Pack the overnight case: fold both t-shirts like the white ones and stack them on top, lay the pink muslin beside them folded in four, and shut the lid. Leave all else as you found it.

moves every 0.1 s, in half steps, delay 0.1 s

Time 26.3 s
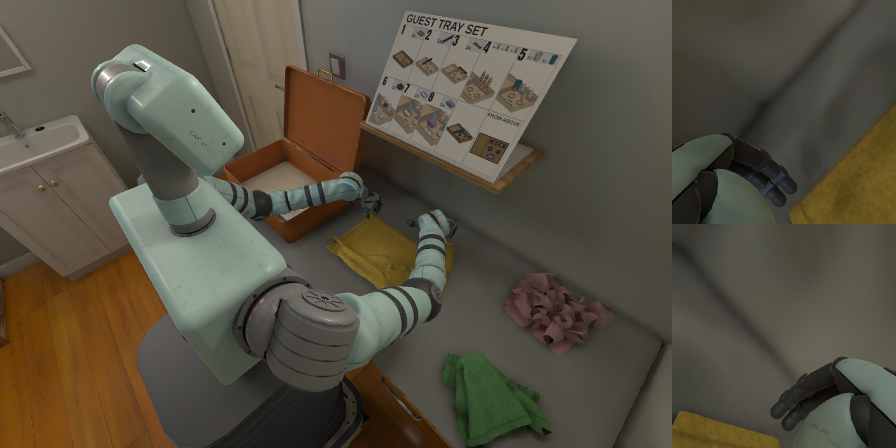C546 R577699420509599508573488568030t513518604i518560606m504561606e533641332 L520698454500600500426500432030t512482605i518439605m503440605e430654422

R500514500493500507500 L500514500501498499500
R501516499492500506500 L499516501
R500516497492502506500 L500516500
R500510497495502506500 L500512500
R499504499497500503500 L499508499
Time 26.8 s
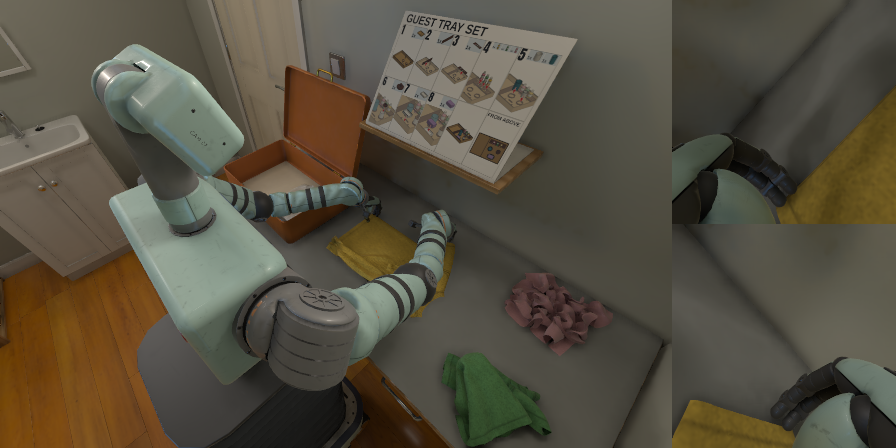C546 R577703420503600502574496568030t513518604i518560606m504561606e531637339 L520703454500600500427500432030t512482605i518439605m503440605e430654421

hold
hold
hold
hold
hold
R497496494
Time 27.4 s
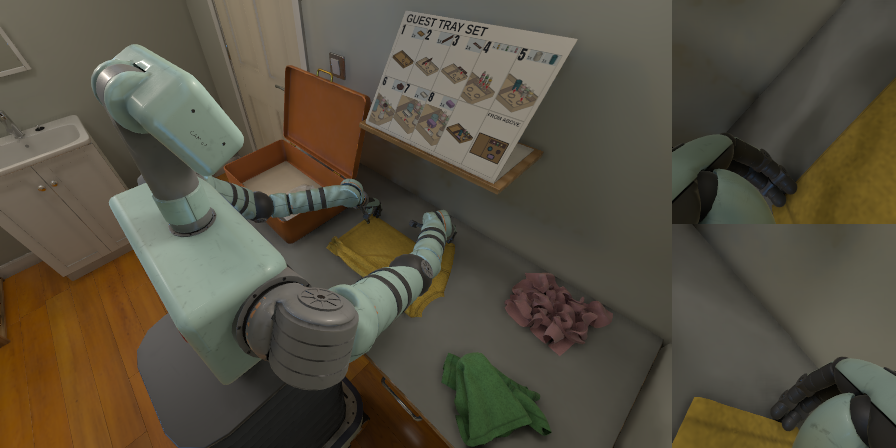C546 R577704421502600501574498568030t513518604i518560606m504560605e529635341 L520704454500600500427500432030t512482605i518439605m503440605e430655421

hold
hold
hold
L499500499
R497502497 L499502499
R497506497 L499502499
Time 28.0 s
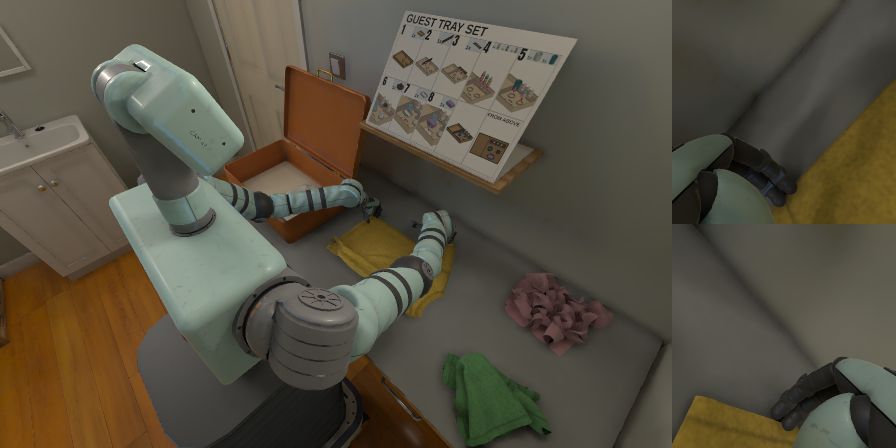C546 R577705420502600501574498568030t513518604i518560606m504560605e529635341 L520705454500600500427500432030t512482605i518439605m503440605e430654421

R498504496
R498506496
R498504496
R497504494t501501500i500499500 L499502499t500499500i500502500m500501500
R495504493t502515496i500489497m500495498 L496502496t501484496i500510498m500505498
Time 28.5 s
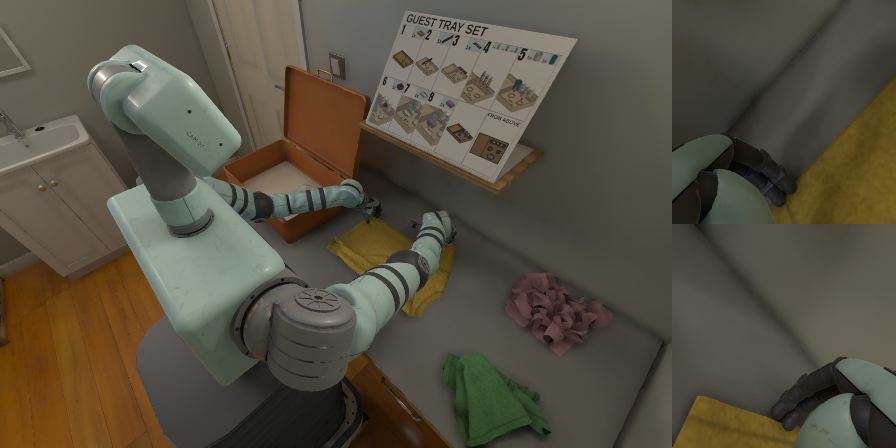C546 R577705420502600501574498568030t512518604i518560606m503560605e528633343 L520705454501600500427501432029t513482605i518439605m503439605e431654421

R494502492t503530489i499480493m500489496 L494504495t503470489i499519494m500510496
R493502490t505538482i499475490m500486495 L494502495t505461481i499524490m500514495
R494500492t504528485m500489496 L494500495t504472485i499518492m500511497
R494498492t504521489i500484493m500492498 L494498495i500517493m500508498
R494498492t504519489i499482492m501494499 L493500493t504477487i501519492m501507498
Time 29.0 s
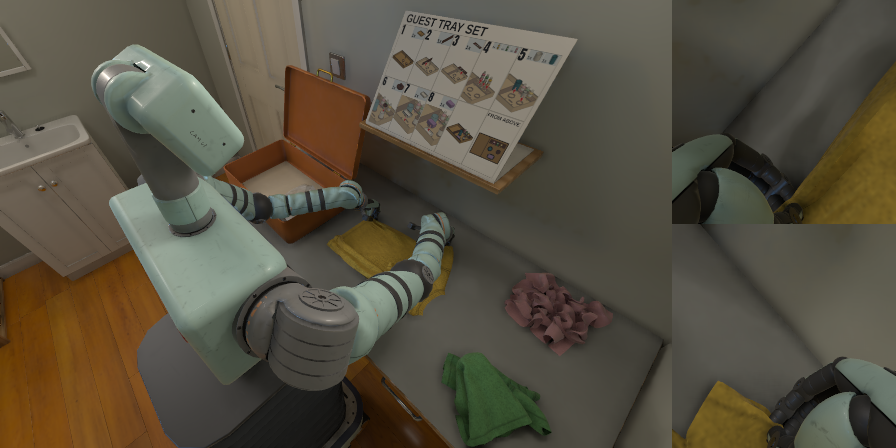C546 R576706419502600501574498568000t513540598i518548602m503548601e530637338 L519705453500600500427500432000t512462600i514450603m503451602e429655420

R493502493t504520488i500481491m501493498 L491500495t505476486i503520492m501507498
R494502492t505521487i501479490m501492497 Lt505476485i501521490m501508497
Rt505522487i501478490m500491497 Lt504475484i499523489m500509496
R498504496m500490497 L500502497t504474484m500509496
R497504497t505523486i499478489 Lm500509496
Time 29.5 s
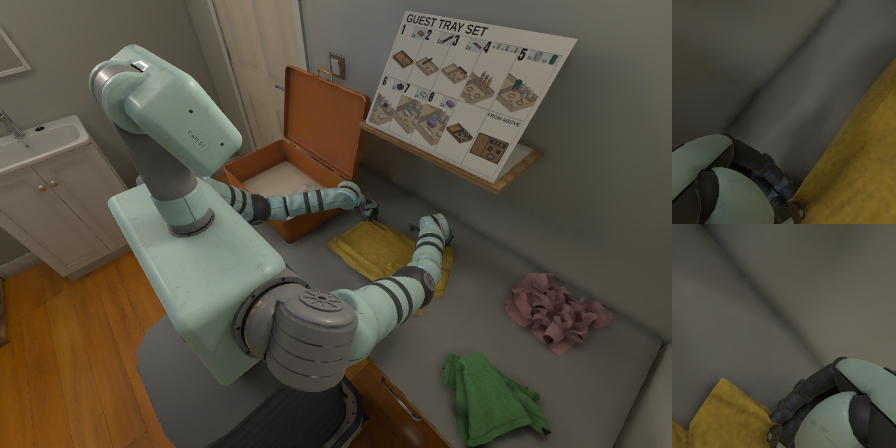C546 R575705418502600502574497568000t513540599i517547604m504548602e530639337 L518705452501600501427501432000t515462600i518450604m504452603e428656420

R497504497499500501500t505524485i499477488m501491496 Li498523489m500509496
Rt505525485m501491496 Lt503473483i498524489
Rt505525484 Lm500510496
Ri498476487m500493497 Li499525488
Rt504525484 L499504499t504472481
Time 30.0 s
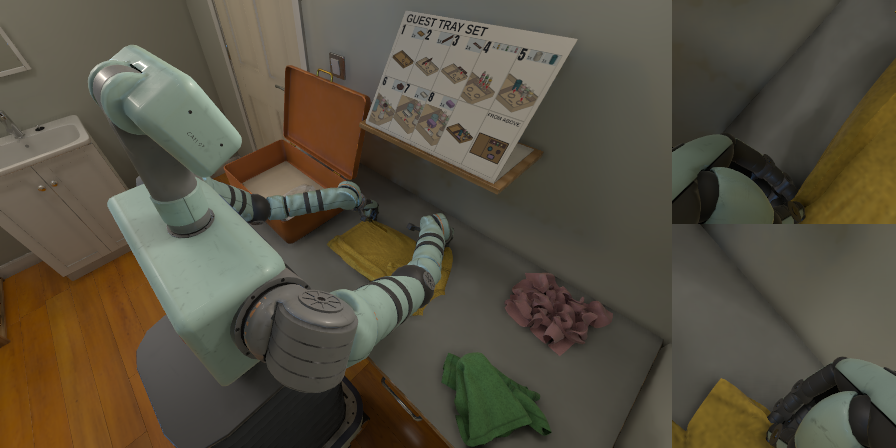C546 R575705418502600501574498568000t513541600i518547604m504540600e530638337 L518705452501600501427501432000t514462601i517450605m503454603e428656420

Ri498475487 Lt504471481i499525487m501510495
Rt505526483
R497506497
Rt505527482i498474486 Li499526487
Rm501497499
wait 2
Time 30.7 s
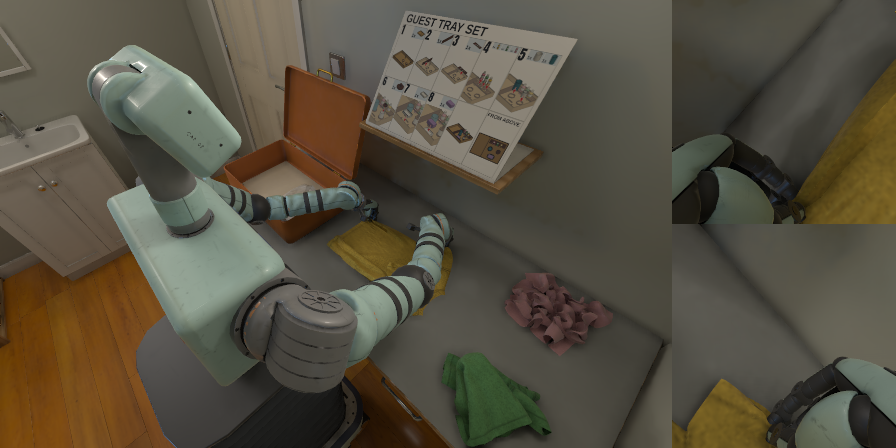C546 R575705418502600502574497568000t513541601i518547605m504537600e530638337 L518705452501600501427501432000t514462602i517450605m502455603e428656420

R494496497501500499500i498474485m500497498 L497500497501500499500
R491482495503500497500t505528481 L496496496503500497500
R488466489505500494500i497473485 L494490495505502494500t504470480
R485456484508500491500m501497499 L493484493508502491500m502510495
R482454481508500491500 L491480489508500491500
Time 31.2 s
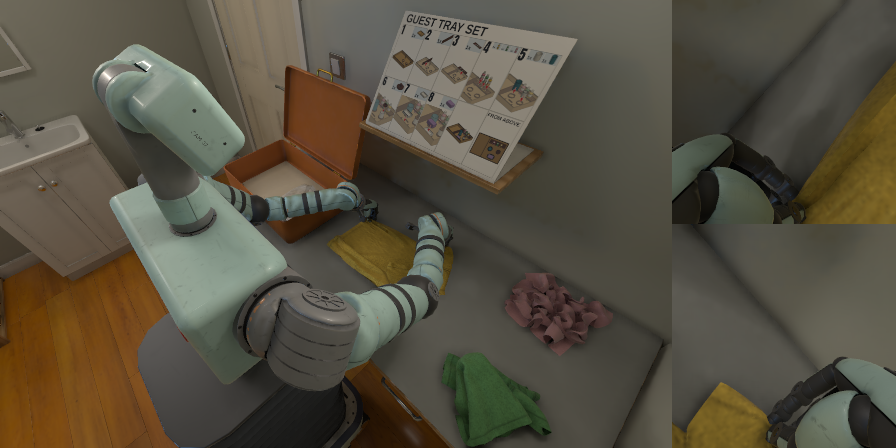C546 R574701417505600504573493568000t513541601i518547605m503536600e533644328 L518704452504600504427506432000t514462602i517450605m502455603e425658419

R479458478507500493500i497473485 L490482488508500491500i499526486
R475464477508500494500 L490484491508500491500
R473468476507500493500t505524483i496472484 L488488489507500493500
R471470473507500493500m500499500 L488488489507500493500
R469474469508500491500 L487488488507500493500
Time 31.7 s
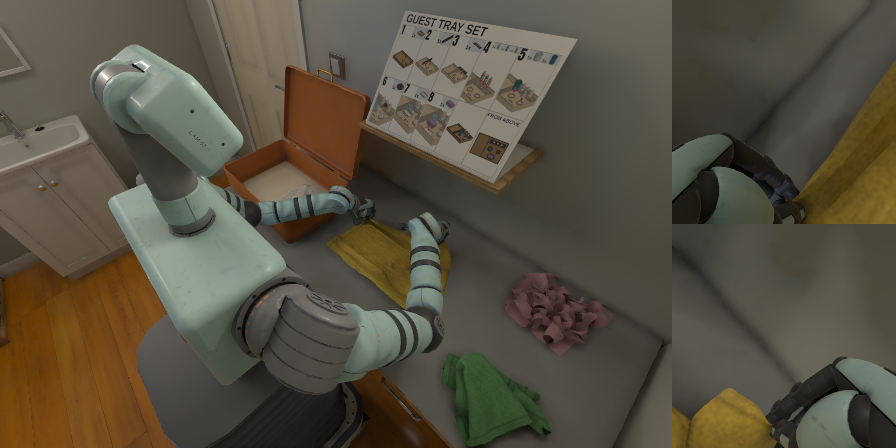C546 R569692412512599511573484567000t512545599i519547606m504534598e533650318 L516700450511599510427515433000t515462602i518450605m505455604e420660418

R466478469507500493500e494520459 L485488486507500493500
R465480468505500494500 L487488485507500493500
R466482466507500493500 L485490486507500493500
R466486469507500493500 L485490486507500493500
R465490468505500494500 L485494486507500493500
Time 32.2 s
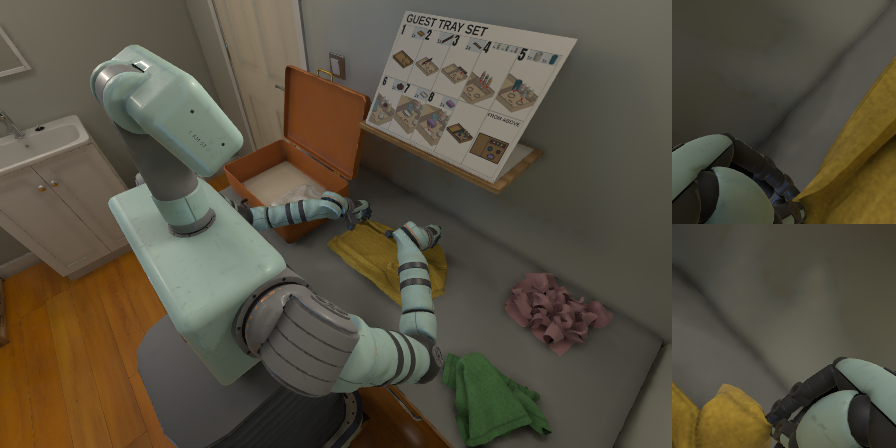C546 R560686404519597518571474565000t512545599i519547606m504534598e530656307 L512698447518597517429525434000t515462602i518450605m505455604e413663415

R463494466505500494500 L485496486507500493500
R463500466507500493500i496471483 L485496486507500493500
R463502466507500493500 L484498485507500493500
R465502468507500493500e483512463 L485498486507500493500
R465504468507500493500 L485498486507500493500
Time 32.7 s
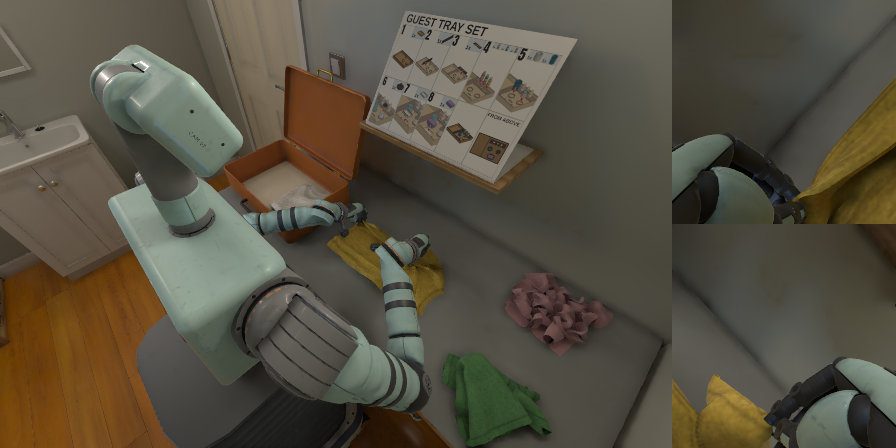C546 R549685394526593524569464563000t512546599i519546606m504534598e522663294 L508697443526594523431534436000t515462602i518450605m505455604e406665410

R465508468507500493500 L485498486508500491500
R466510466507500493500 L485500486508500491500
R467516467507500493500 L485502486508500491500
R468522470508500491500 L485504486508500491500e481504488
R472528474508500491500 L488508489508500491500
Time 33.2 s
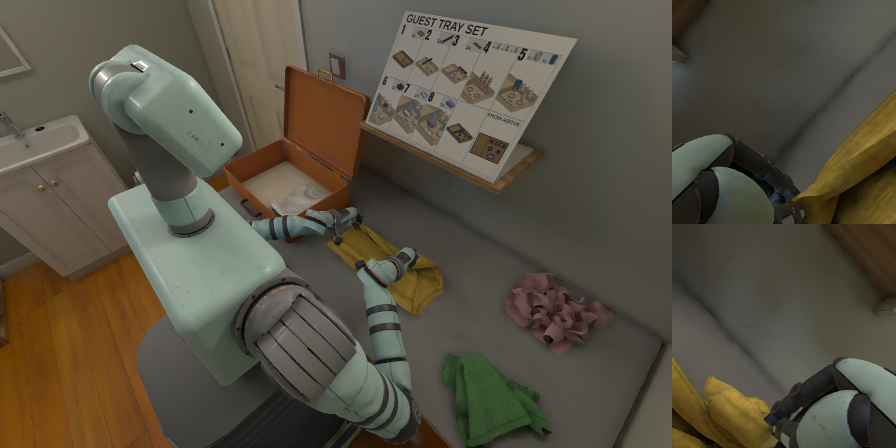C546 R541688387532590530566456561000t512546599i519546606m504534598e517665285 L505697440532590529434543439000t515462602i518450605m505455604e401667406

R476532478508500491500e483502474 L490508491508500491500
R481536482508500491500e485502478 L491510492509500490500
R484538485508500491500e482504484 L493512493509500490500
R488534489507500493500e487504491 L495510493508500491500
R493524493505500494500 L497506494505500494500
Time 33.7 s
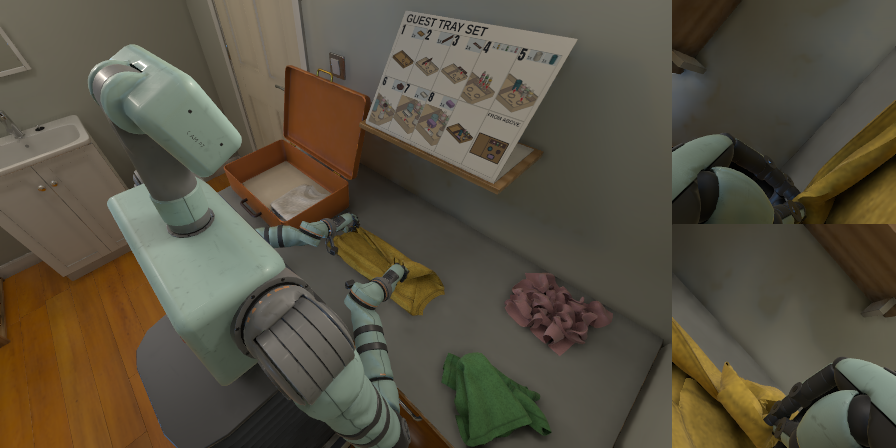C546 R536697382539584537562446557000t512547599i519546606m504534598e511667278 L503700438540584536438554443000t515462602i518450605m505455604e397668402

L497502497
R499500499
hold
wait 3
R500498500
hold
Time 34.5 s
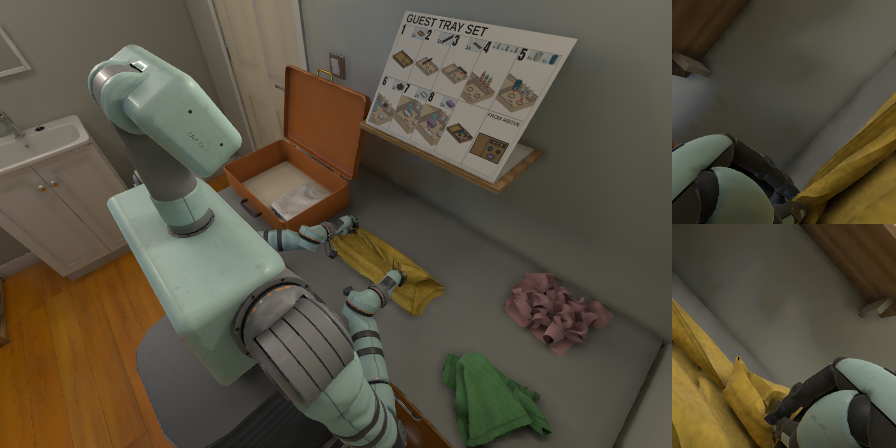C546 R535701381542582539560443556000t512547599i519546606m504534598e510667277 L503701438542582538439557444000t515462602i518450605m505455604e397669400

hold
hold
Rt505519487i496475486m500500501 Lt502475486i499522489m499508496
Rt503507497i497485493m500505504 Lt501480490i499518492m499506497
R499496499t501491504i498496498m499511506 Lt501484493i499516494m499504498
Rt501485506i499501500m499513507 Lt500487495i500514495
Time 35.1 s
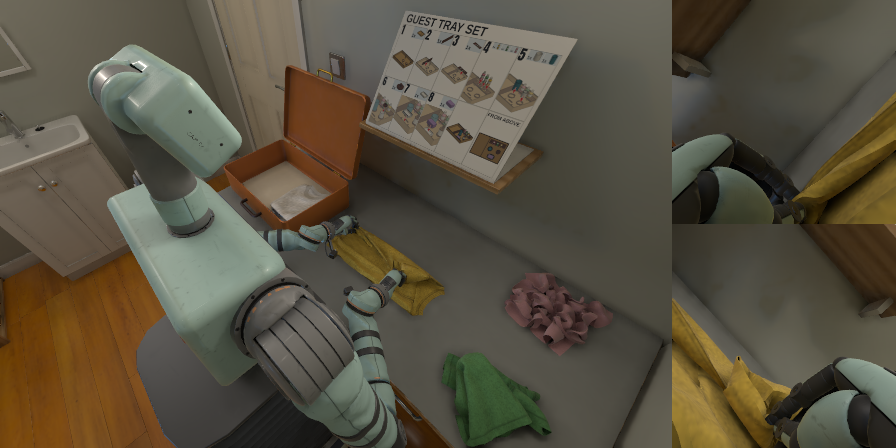C546 R535701381542582539560443556000t511547599i517547606m504534598e510667277 L503701438542582538439557444000t514462602i517450605m503455604e397669400

Rt502482506i501500499 Lt500490496i500512496m500503499
Rt502479507 Lt500493497i500510496m501502499
Rt502474506i499500498m499514506 Lt499494498i499509497
R499494499t502472506 L499496499t498499500i499505498m501500500
R499492499t500485501i499503499m500510502 L499494499t498508501i499499499m500495500
Rt499500500i500504501m500505501 L499494499t498510502i500497500m500494501
